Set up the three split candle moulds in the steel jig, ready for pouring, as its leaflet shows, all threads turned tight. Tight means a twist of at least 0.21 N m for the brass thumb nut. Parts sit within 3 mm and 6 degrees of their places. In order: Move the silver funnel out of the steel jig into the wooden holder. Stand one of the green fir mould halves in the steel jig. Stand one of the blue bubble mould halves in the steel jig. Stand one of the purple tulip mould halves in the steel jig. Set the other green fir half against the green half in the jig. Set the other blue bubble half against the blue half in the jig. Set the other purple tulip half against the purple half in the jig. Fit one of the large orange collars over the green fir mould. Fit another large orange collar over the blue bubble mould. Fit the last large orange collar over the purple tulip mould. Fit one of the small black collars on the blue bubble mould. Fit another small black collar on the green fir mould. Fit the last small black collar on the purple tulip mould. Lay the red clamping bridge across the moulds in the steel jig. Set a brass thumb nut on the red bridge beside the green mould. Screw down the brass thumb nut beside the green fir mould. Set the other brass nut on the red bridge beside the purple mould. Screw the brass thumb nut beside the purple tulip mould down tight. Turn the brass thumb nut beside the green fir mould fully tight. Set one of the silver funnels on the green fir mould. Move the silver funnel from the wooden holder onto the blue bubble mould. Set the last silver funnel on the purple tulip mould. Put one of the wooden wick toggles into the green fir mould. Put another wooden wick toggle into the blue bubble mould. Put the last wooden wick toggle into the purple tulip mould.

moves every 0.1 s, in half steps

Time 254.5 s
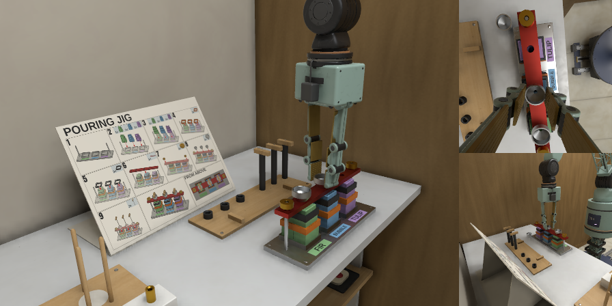C519 R548578438500600500553500415039e595393396

R501502498
hold
R500500500
R499500502500500500504
hold
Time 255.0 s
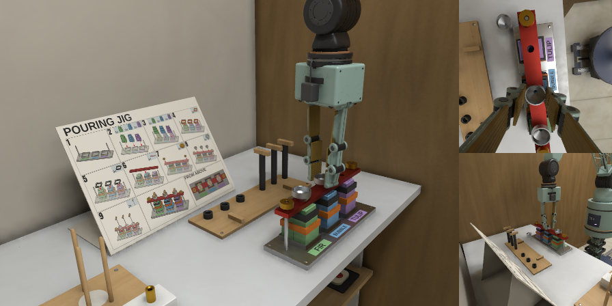C519 R548578438500600500553500415039e595393396

hold
R500500500500500500510
R500500500500500500509
hold
hold
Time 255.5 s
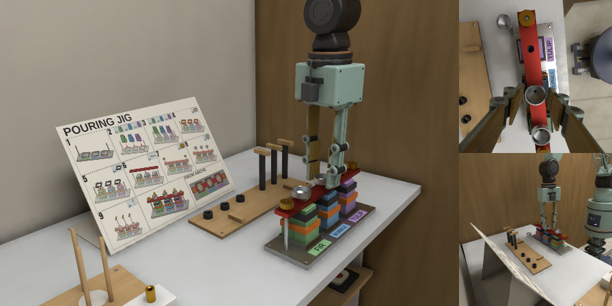C519 R548578438499600500553500415048e595393396

hold
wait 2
R502472501
R504444505498498499500
R510428519498494499500
R517438541500488500500
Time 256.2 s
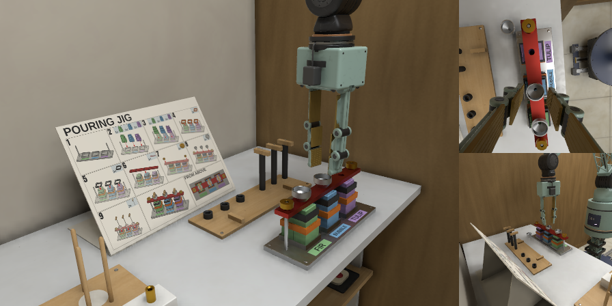C519 R549568440500600499555500416048e600388393

R527454567500474500500
R537472588500462500503
R542496607501450498500
R547516611501444498500
R543536602503450499500
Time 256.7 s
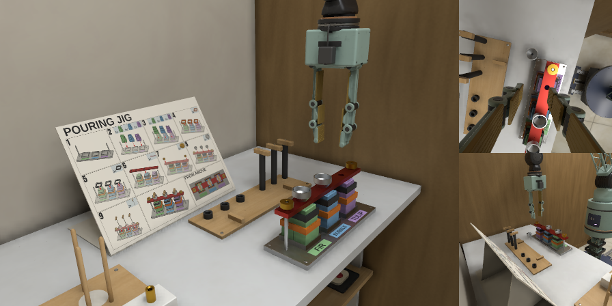C519 R559562463500600498582499442051e609389404

R536552590503460499500
R527566564505474498500
R518580546505486498500
R510594524504494500500
R503600511504498500500
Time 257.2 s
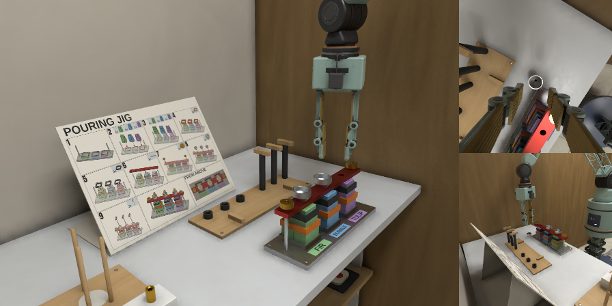C519 R566581479500600498592499462051e607403421

R502584501
R499558497
R501528498
hold
hold
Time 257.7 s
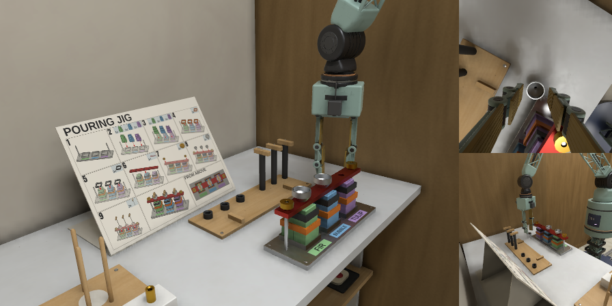C519 R566594479500600500593500462051e603411426

hold
R498520499
R500536500
R499538502
R500524500
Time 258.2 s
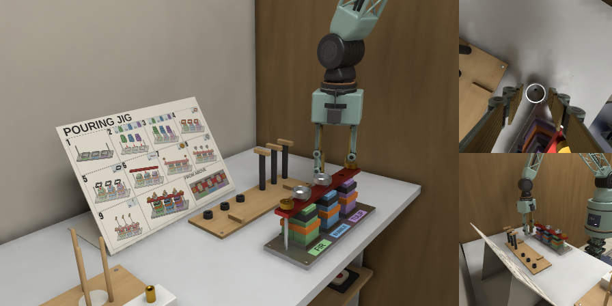C519 R566600479500600500592500462051e601414429

R500514500
R500510500
hold
hold
R500500500500500500482
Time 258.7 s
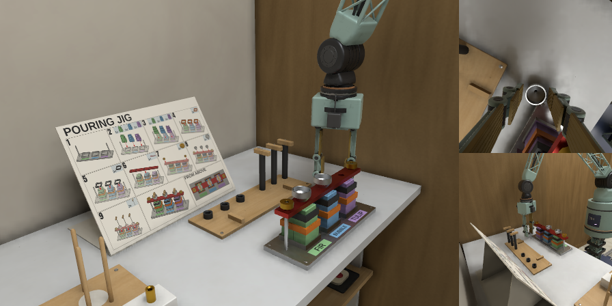C519 R566602479500600500592500462051e600416429

hold
hold
hold
hold
R500500500500500500493
R500500500500500500504
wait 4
R501472498
R501440498
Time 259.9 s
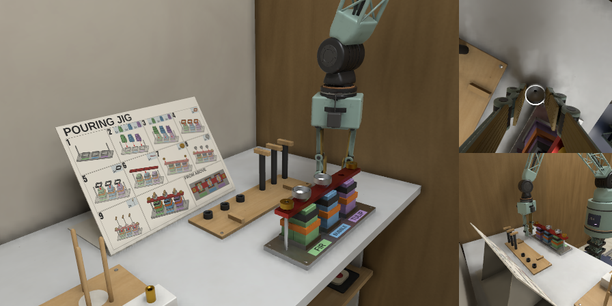C519 R566600479500600500592500462039e601414429

R500404496
R498390495
R498382487498502499500
R497388480498504499500
R497410471496504498500
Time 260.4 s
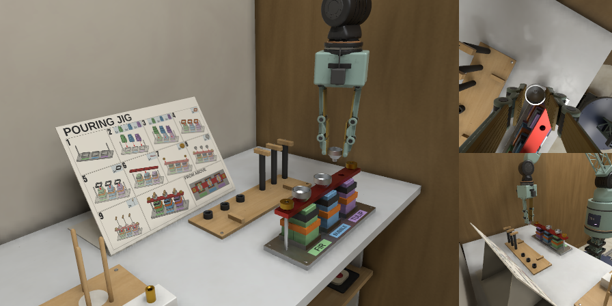C519 R565572476499600501592501461039e610396414

R497438464496504498500
R495474454496506498500
R494504444498506499500
R492530434498506499500
R493544428498508499500
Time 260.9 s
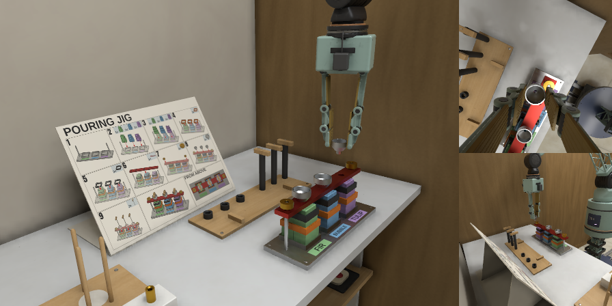C519 R564566463500600500590500456039e610390405

R496542441
R497532460497502501500
R499516481
hold
hold
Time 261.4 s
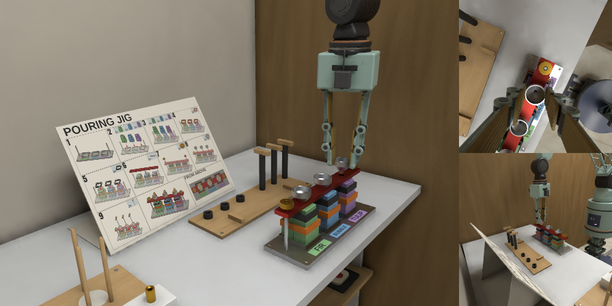C519 R563573454500600500589500454039e606391404

hold
R500502500
R500504500
R500508500
R500510500
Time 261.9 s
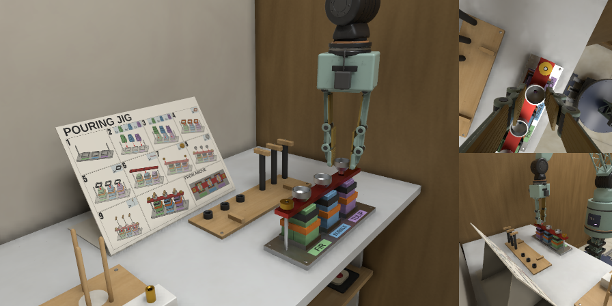C519 R563574454500600499588499453039e606392404

R500510500
R500510500
R500510500502502501500
R500510500
R500510500
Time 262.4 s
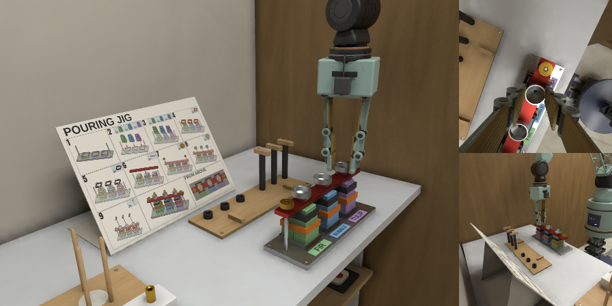C519 R563577454500600500588500453039e605393405

hold
hold
R500502500500500500510
R500502500498500499509
hold
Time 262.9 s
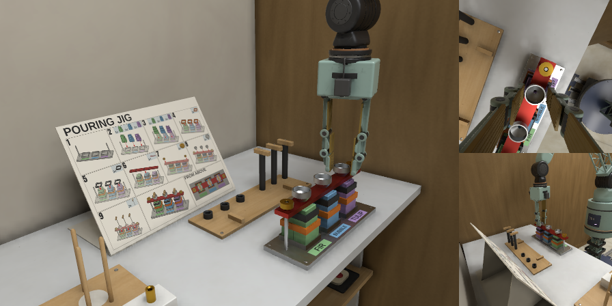C519 R563578454500600500588500453048e604393406

hold
hold
hold
R500474500
R499446502500498500476
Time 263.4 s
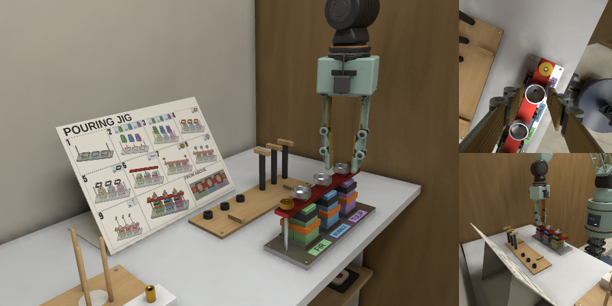C519 R563574454500600499588500453048e605392405

R492434507500494500500
R477446517500488500500
R453468536500472500500
R431484552500454500500
R420502559500438500500
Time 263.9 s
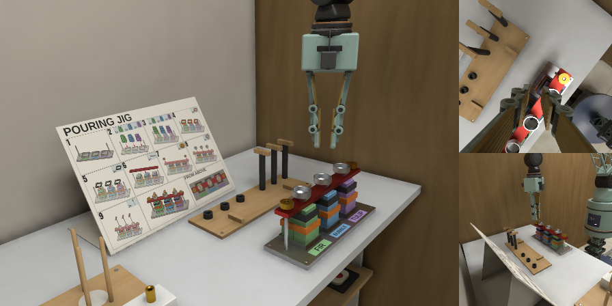C519 R552564462500600499597500478024e606390402

R421510558500428500500
R424514557502424501500
R424514557503424504500
R424514557503424504500
R425514559503426504500
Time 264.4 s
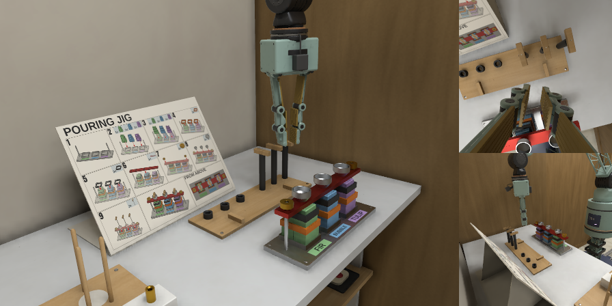C519 R532567478501600499589499546024e593404411

R424514557503436504500
R431514552503450504500
R447514540503466504500
R463516526503482504500
R483508511503492504500
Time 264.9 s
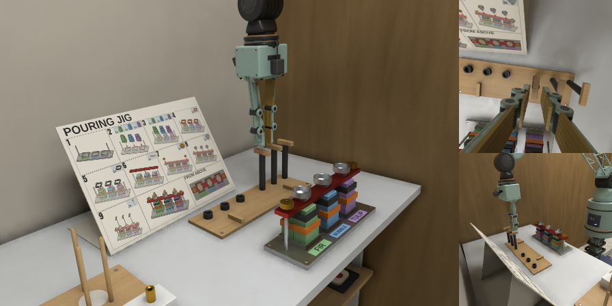C519 R518570488501600498568500573024e584418419

hold
R500500500
hold
R500504500
R500516500
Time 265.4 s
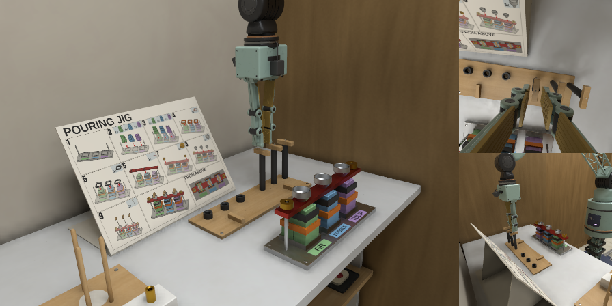C519 R518571488500600500568500574024e584418419

R499528502
R499528502502502501500
R500520500
R501512498
R500508500
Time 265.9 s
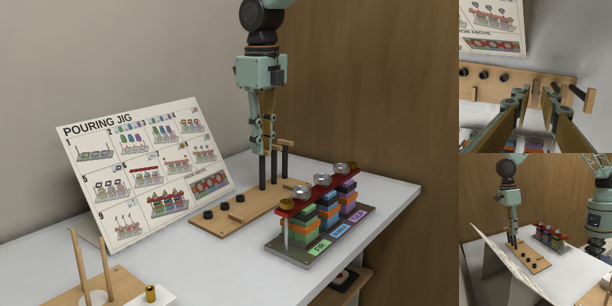C519 R518576489500600500568500573024e583420420

hold
R500500500500500500484
hold
hold
hold
hold
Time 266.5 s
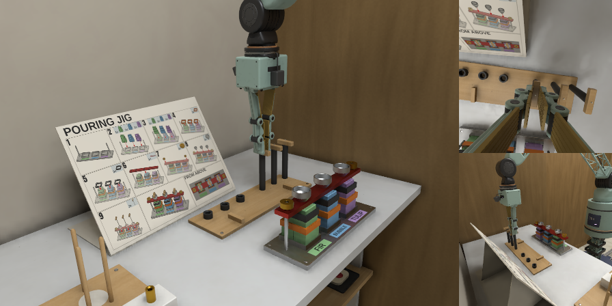C519 R518576489500600500568500573012e583420420

hold
R500500500500500500495
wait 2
R500474500
R500444500
R501410498
R500394500
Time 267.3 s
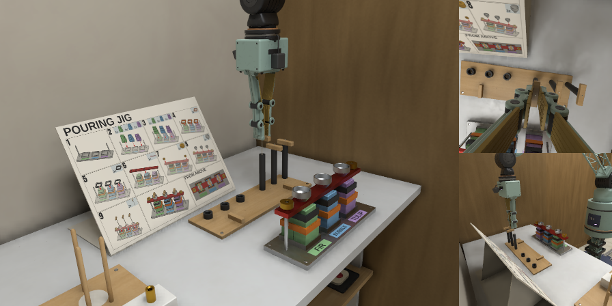C519 R518563489499600501568500573012e586415417

R501386498
R501392494
R504414480
R507430461
R514454435
